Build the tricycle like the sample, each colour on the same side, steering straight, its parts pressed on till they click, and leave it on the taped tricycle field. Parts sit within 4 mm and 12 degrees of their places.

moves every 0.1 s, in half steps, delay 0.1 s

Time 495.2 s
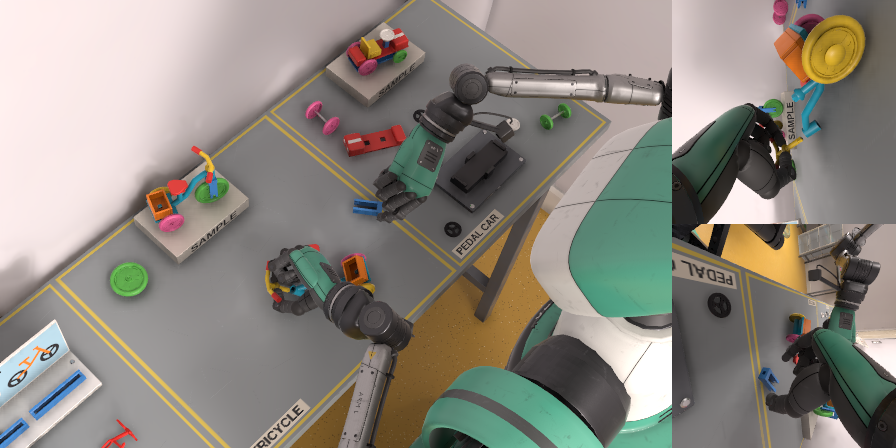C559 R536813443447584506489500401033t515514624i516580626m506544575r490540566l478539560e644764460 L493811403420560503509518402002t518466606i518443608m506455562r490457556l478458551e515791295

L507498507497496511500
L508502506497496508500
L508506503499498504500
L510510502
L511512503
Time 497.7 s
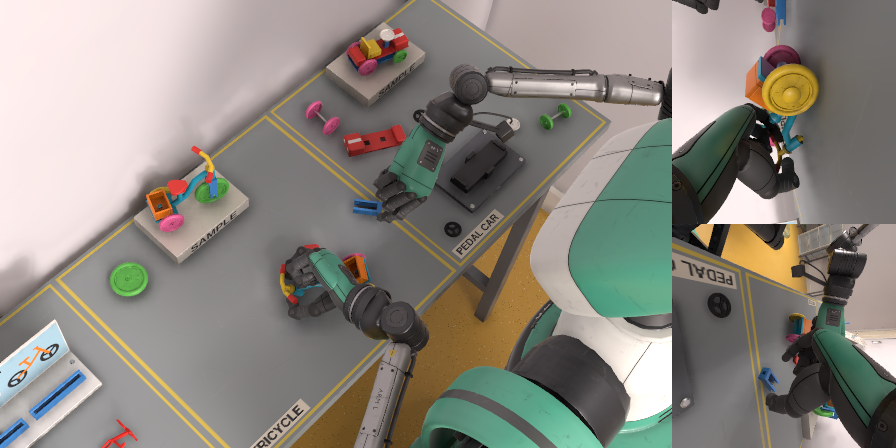C559 R536813443447584506489500401033t515514624i516580626m506544575r490540566l478539560e644764460 L499817405417556500510516402016t517476607i517433608m506456566r490460558l478459552e519795299

L503500500i500499500m500500506r500500503l501501506
L506498500r500499504
L511494500m500500503l501500503
L518486499m500500502r500499503l500500502
L524480499r500500502
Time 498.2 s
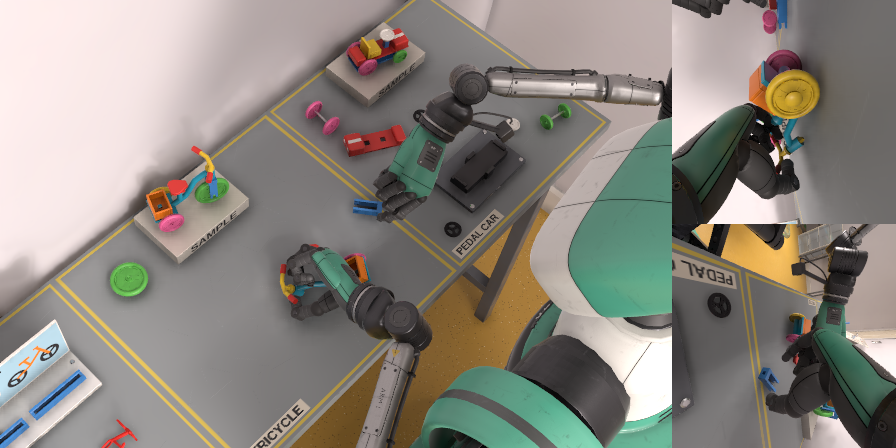C559 R536813443447584506489500401033t515514624i516580626m506544575r490540566l478539560e644764460 L500816405417556501510516402018t517476607i517430608m506456573r490459564l479461559e519795299

L524476499
L521474499r500501501
L514474497
L509470497
L500468497
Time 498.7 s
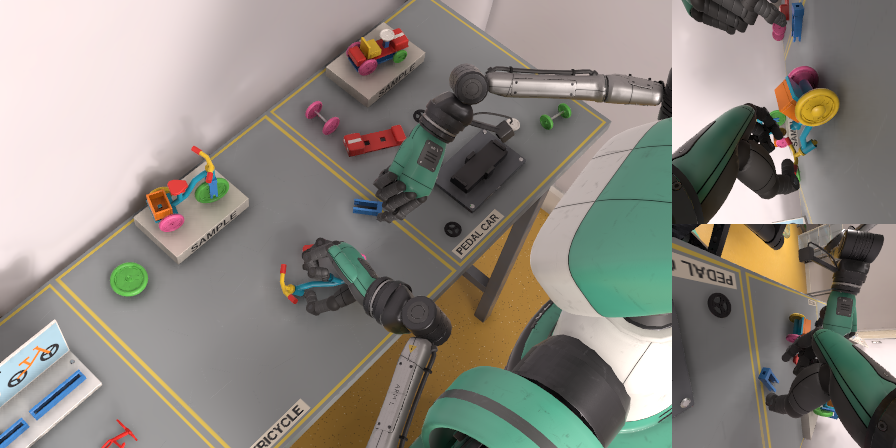C559 R536813443447584506489500401033t515514624i516580626m506544575r490540566l478539560e644764460 L505810404417556500510516402018t517476607i517430608m506456574r490460566l478461559e521796300

L496470496
L496482496
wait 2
L500500500
hold
Lt501502504i499496506
Lt501511513i498486515
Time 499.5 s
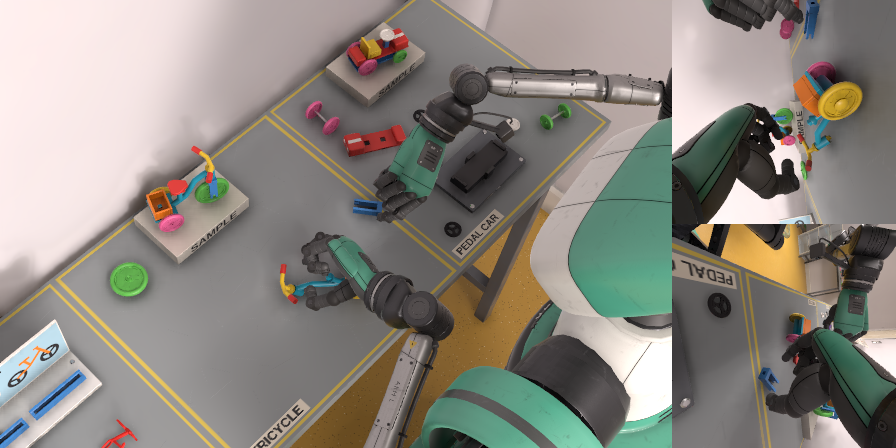C559 R536813443447584506489500401033t515514624i516580626m506544575r490540566l478539560e644764460 L505805404417556500510516402018t517476607i517430608m506456574r490460566l478461559e520796301

Lt500524517i498473516
Lt498531511i499470508
Lt498524504i500481501
Lt498512500i500492499
Lt499505499
